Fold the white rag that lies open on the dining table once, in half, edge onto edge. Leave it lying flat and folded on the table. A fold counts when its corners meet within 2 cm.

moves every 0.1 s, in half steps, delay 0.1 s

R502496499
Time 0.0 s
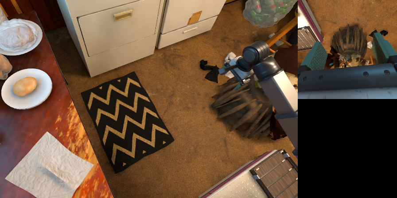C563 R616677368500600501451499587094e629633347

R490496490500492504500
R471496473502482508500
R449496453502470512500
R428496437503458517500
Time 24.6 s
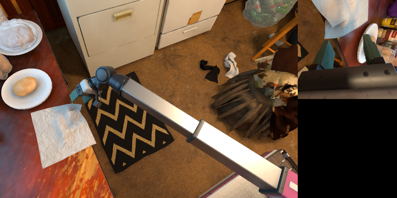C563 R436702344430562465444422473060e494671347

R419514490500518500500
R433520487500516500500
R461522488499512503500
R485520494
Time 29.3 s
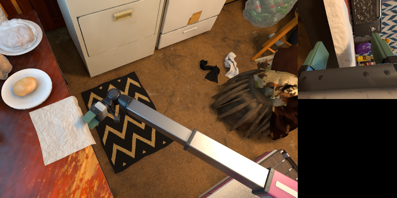C563 R449720319439500421499400500088e500715344

R502494499500500500460
R502496499500500500467
hold
hold
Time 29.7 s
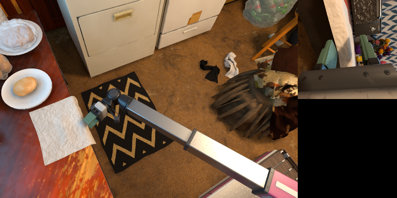C563 R449720319439501421499400500041e500715344

R504494500498500501486
R508492502
R512490505501500502490
R515486506
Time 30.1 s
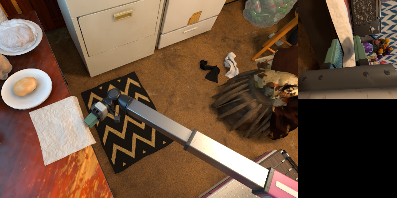C563 R450719319439500421500400501026e500715344

R512484505
R504486500
R495490496
R490494494
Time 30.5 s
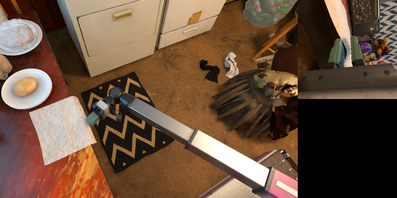C563 R451717320439500421500400500016e502713345

R490496494
R495496496
hold
R502496499500500500484
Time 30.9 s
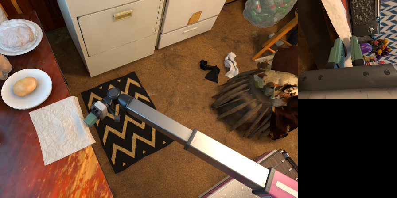C563 R449717319439500421500400500016e500713344

hold
hold
hold
hold
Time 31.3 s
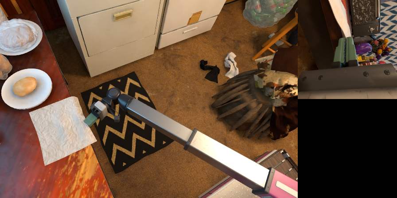C563 R449718319439500421500400500002e500713344

hold
hold
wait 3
R502488499509500483500
R502480499519500464500
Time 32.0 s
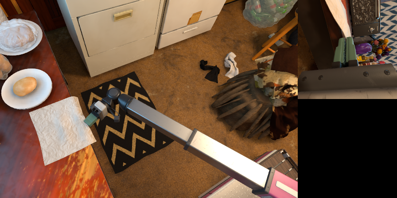C563 R449718319439501421498400499002e500713344

R503472498528500448500
R504468500533500440500
R503468501535500437500
R500468500536500434500
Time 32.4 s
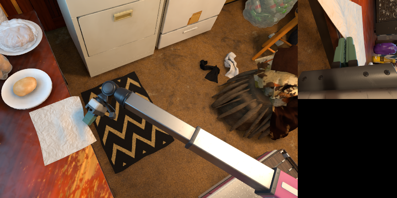C563 R449713319448541425461411479002e497693342

R496468497536500434500
R493468495535500435500
R488470491535500435500
R480468488536500434500
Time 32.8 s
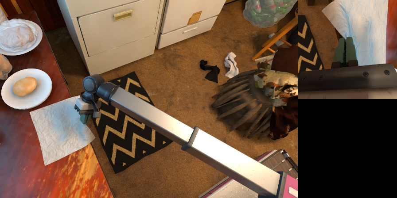C563 R448707318477578441425448460002e483670335

R469466481535498435500
R457464476533498440500
R441462469521500460500
R430460461509500483500
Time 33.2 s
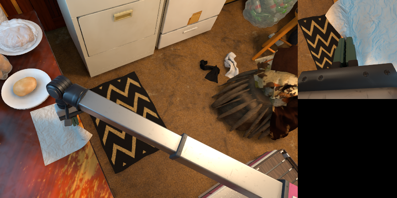C563 R439700314517591463412497452002e458657323

R437470465
R451482470
R475490484
hold
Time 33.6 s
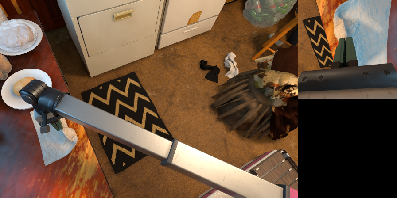C563 R427695307520591465412501452002e441652315

R502494499
hold
hold
R502496499
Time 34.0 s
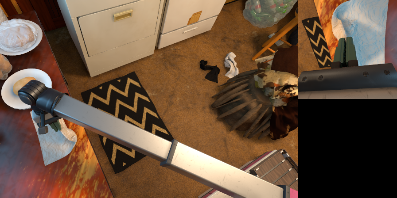C563 R426695306520591464412500452002e440651314

hold
hold
hold
hold
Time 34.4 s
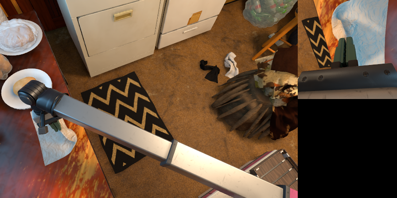C563 R426695306520591464412500452002e440652314

hold
hold
hold
hold
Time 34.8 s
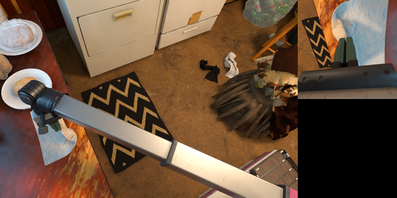C563 R426695306520591464412500452002e440652314

hold
hold
hold
hold
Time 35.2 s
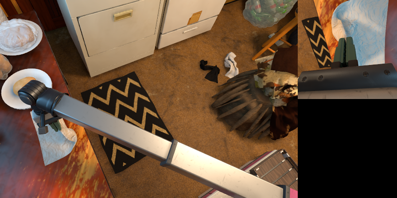C563 R426695306520591464412500452002e440652314

hold
hold
hold
hold
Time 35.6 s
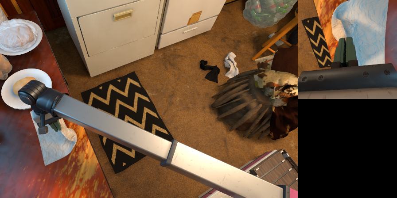C563 R426695306520591464412500452002e440652314

R514492504491500517500
R525490509481500536500
R538490511472500552500
R544490512468500562500
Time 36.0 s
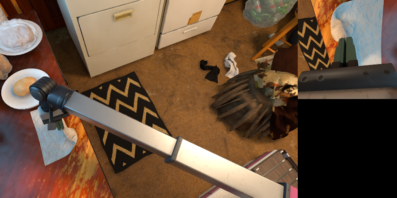C563 R430695308504590456414481453002e448652318

R545492514465500565500
R543492515464502566500
R542494513464502566500
R544494512465500565500
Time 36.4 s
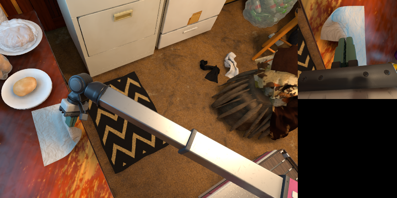C563 R438694311465567435435433465002e475660329

R544496512465500565500
R541496511467500564500
R535498510470500553500
R525496504479500540500
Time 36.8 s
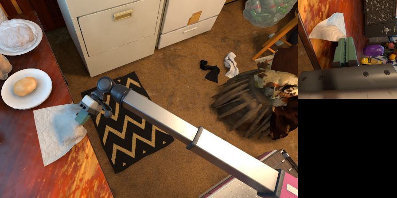C563 R447695314443527423474404486002e495678337

R514496501489500522500
R507494501495500507500
R503496501
hold
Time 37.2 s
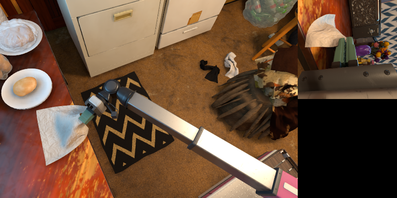C563 R450695314440513421487401494002e500686339

hold
hold
hold
R503496496
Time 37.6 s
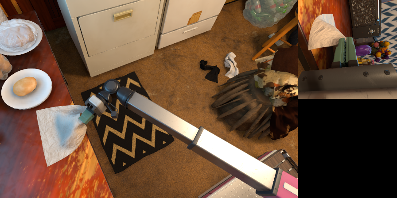C563 R449695314440513421487401494002e500687339

hold
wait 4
R502494499
hold
R497502499506504494500
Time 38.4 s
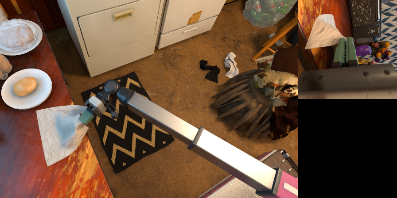C563 R449695314440513421487401494002e500687339

R487522498518514479500
R479538500525522467500
R477546508523518471500
R484544520510504490500
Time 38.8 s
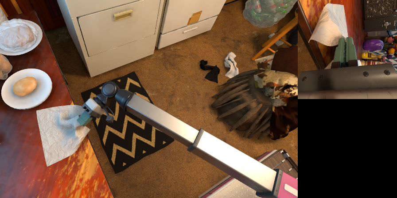C563 R446702314436533431470406483002e499684335

R495530537488484516500
R507518544474470535500
R515518542470468540500
R518522524474476535500
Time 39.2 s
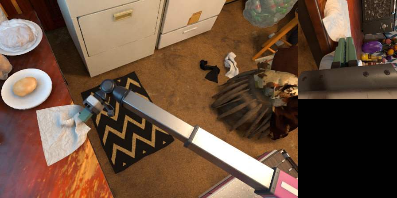C563 R445709322442517420485402490002e495695345

R521528493486494519500
R525528467496510505500
R523522460500516500500
R517514465500512500500
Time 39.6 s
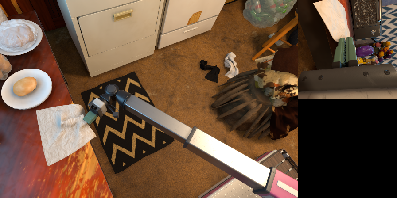C563 R449716320442503418497400499002e497710347

R508506482500506500500
hold
hold
R502494499
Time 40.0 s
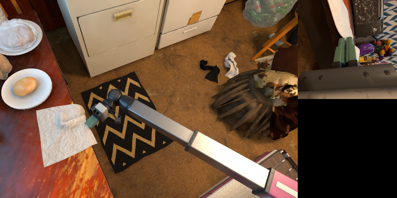C563 R451718316439503421497400499002e502712341

hold
hold
hold
R502496499500500500528
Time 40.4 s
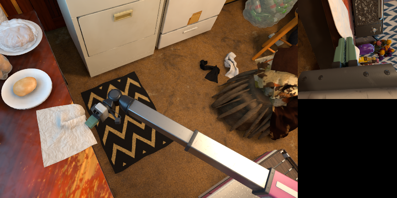C563 R451718316439503421496400499002e501712341

hold
hold
R503494501
hold
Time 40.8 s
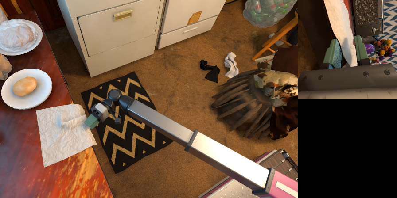C563 R451718316439503421496400499030e501712341

hold
R505494502501500502512
R525494511502504499500
R541492520504510495515
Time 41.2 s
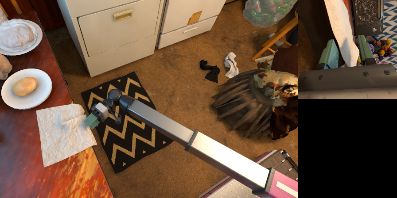C563 R451718317439503421497400498042e502712342

R538472522514520481500
R522452522526532465503
R499440523535536455500
R474440524535536453500
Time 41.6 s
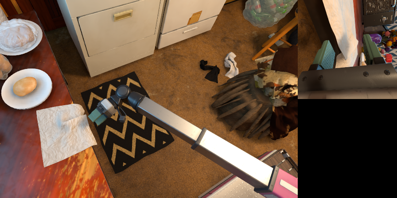C563 R458712322429526435477404487060e512700340

R436454517532532459500
R404472508527528466500
R386484497520520475500
R385488487515514485500
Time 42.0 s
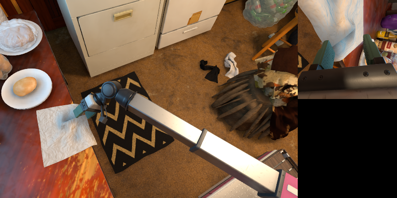C563 R441704325429559461447419475060e501676332

R385490479510510490500
R387492474507506492500
R388494476
R395494476502502499500
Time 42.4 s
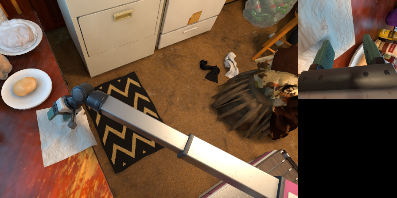C563 R416703320432566469439425474060e475670325

R418494480502502499500
R445494483
R474494494
hold
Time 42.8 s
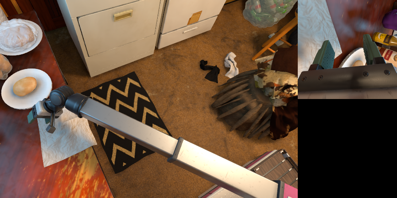C563 R400703317432567470438426473060e457670320

hold
hold
hold
R502496499
R503496501
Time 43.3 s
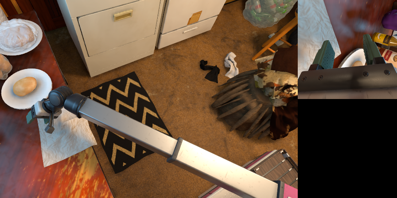C563 R399703316432567470438426474060e456670320

hold
hold
hold
R521496521502504499500
R541500541501508497500
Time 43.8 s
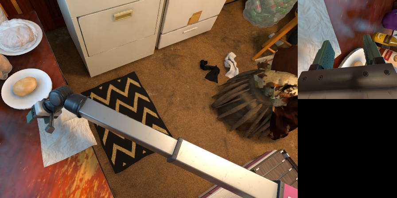C563 R399703317432567470438426474060e456670320

R557510553501512497500
R558522555503512496500
R543524540
R523522521
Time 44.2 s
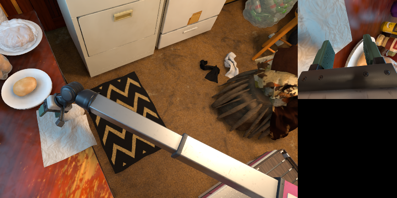C563 R409707327432569476435428477060e466672327

R511520508
R505518504
R492510507500492500500
R484502512500484500500
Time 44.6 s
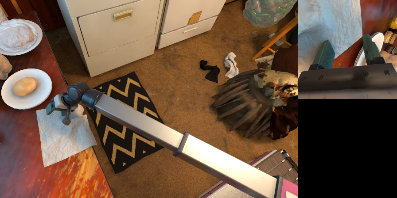C563 R412712330432569477434428478059e468677330

R478502510500482500500
R474502503500482500500
R473502497500480500500
R473502492500482500500
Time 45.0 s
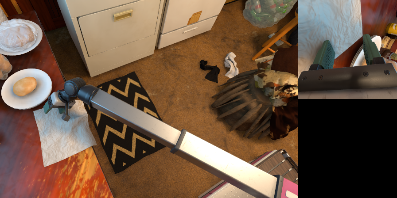C563 R408712332435570469437428470059e463677335

R483502494498488501500
R493502495
hold
hold
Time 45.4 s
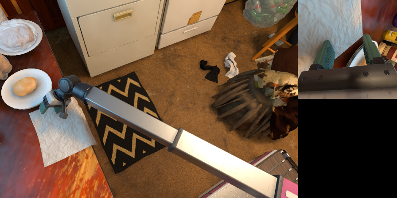C563 R405712332438570464440428465059e458677337

hold
hold
hold
hold
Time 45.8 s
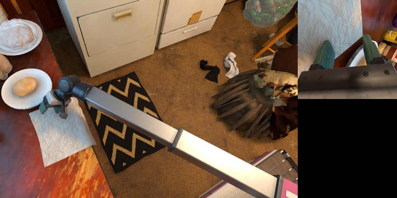C563 R405712332438570464440428465059e458677337

hold
hold
hold
hold
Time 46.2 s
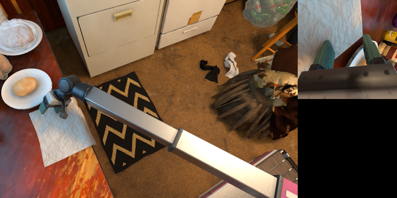C563 R405712332438570464440428465059e458677337

hold
hold
R498486480
R498472460
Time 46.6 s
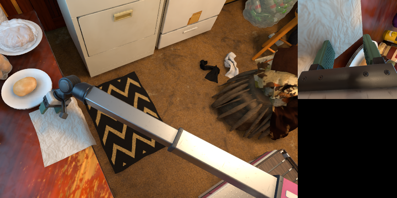C563 R405712332438570464440428465059e458677337

R499472425498502501500
R504484404499506503500
R505492403
R506496421498502501500
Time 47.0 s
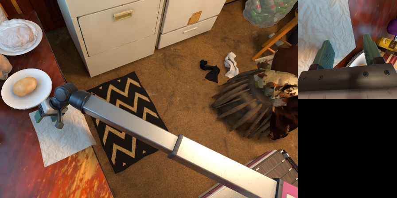C563 R404709317437569465440428466060e458674324

R506500449498502501500
R505506468
R504512482
R501514490
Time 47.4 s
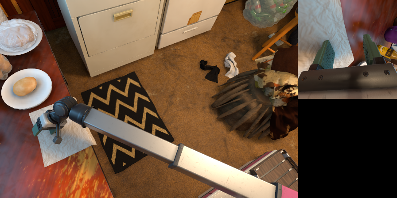C563 R405710305436568465440427468060e460676312

R495508491
R490502490
R485502490
R485502490
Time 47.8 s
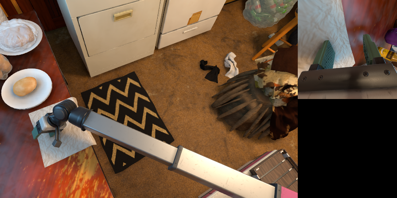C563 R404712303436568465440427467059e459677310

hold
hold
R498502497
hold
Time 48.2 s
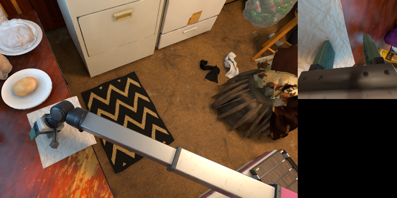C563 R403712302436569466440427467059e457677309

hold
R512482500
R528464505
R564466512497500504500
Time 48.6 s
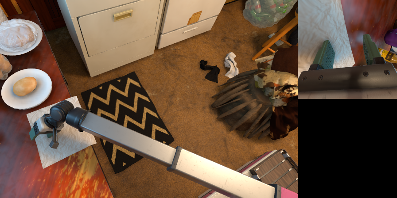C563 R403711302436569465440427467060e458677309

R599482518496500509500
R618492523493500513500
R618494523492500514500
R617494521493500516500
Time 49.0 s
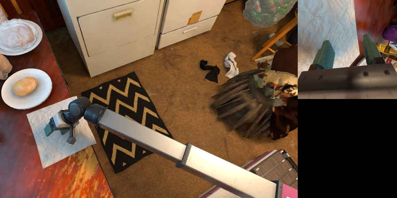C563 R421708306432564463444423470060e477675313

R617494521493500516500
R615494521493500516500
R608496520493500516500
R587496516493500513500
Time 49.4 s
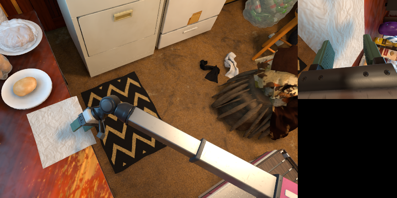C563 R446707311426554460453416475060e505680318

R560496512495500507500
R531494506
hold
hold
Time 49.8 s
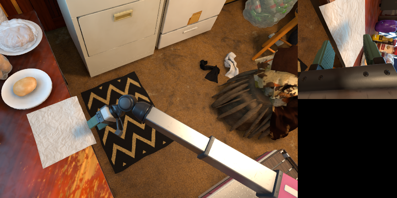C563 R460707314422547458458412478060e520683321

hold
R507506501493488508506
R511516503484476516518
R514526504476466523500
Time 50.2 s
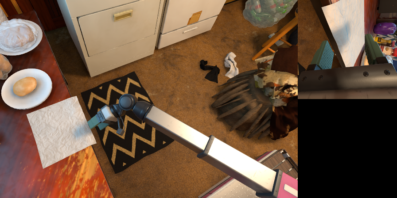C563 R461709314423543452463410479077e520684323

R515534503470458528507
R513534502469458531500
R504530500472466532500
R487520489480480525500
